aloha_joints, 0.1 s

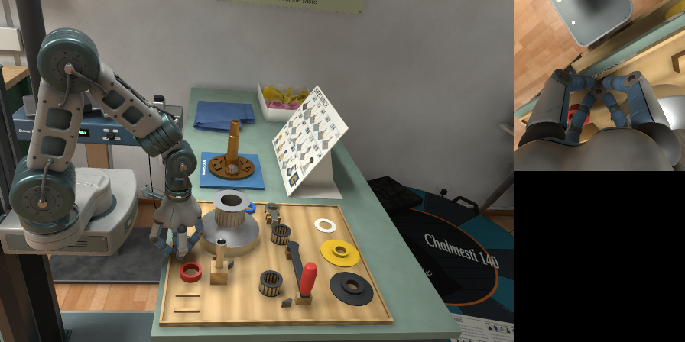R joints 94 -110 9 136 0 35 1, 308 -89 869, 0 0 -100, 97 26 0, 27, tips 0 -24 156, 22 0 157, 0 22 157, -24 0 157. Torso joints 582. Base. Camera 374 -851 1550, 13 86 -50, 99 -9 10
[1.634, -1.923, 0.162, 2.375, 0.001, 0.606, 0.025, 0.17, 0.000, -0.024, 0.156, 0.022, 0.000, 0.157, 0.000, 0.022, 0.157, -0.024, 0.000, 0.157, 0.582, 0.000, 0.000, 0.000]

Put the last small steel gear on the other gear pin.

[1.634, -1.928, 0.145, 2.376, 0.002, 0.619, 0.028, 0.07, 0.000, -0.014, 0.152, 0.004, 0.000, 0.149, 0.000, 0.004, 0.149, -0.006, 0.000, 0.149, 0.581, 0.000, 0.000, 0.000]
